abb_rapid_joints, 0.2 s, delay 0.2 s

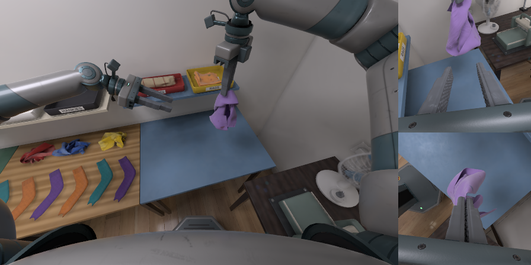R joints 105 29 -83 105 105 -98 28, 558 -96 511, 2 3 -100, 77 -64 0, 2. L joints 85 61 -87 114 133 -42 -56, 552 121 455, 5 -88 -47, -100 -5 -3, 44. Torso joints 868. Base. Head 0 52. Camera 132 1 806, 62 0 -79, 0 -100 0
T_ROB_R: MoveAbsJ [104.6,29.2,-83.2,104.9,104.9,-98.1,27.5], vmax, fine, tool0;
T_ROB_R: g_MoveTo 2.4;
T_ROB_L: MoveAbsJ [85.0,60.9,-87.2,114.3,133.0,-42.2,-56.4], vmax, fine, tool0;
T_ROB_L: g_MoveTo 44.5;
Set_torso [867.8];
Set_base [0.0,0.0,0.0];
Set_head [-0.1,51.7];

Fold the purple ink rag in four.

T_ROB_R: MoveAbsJ [103.2,28.7,-81.3,105.5,105.1,-100.1,9.7], vmax, fine, tool0;
T_ROB_R: g_MoveTo 0.0;
T_ROB_L: MoveAbsJ [73.2,59.8,-78.3,111.2,144.6,-39.0,-78.2], vmax, fine, tool0;
T_ROB_L: g_MoveTo 41.5;
Set_base [0.1,0.0,0.0];
Set_head [-0.1,51.6];
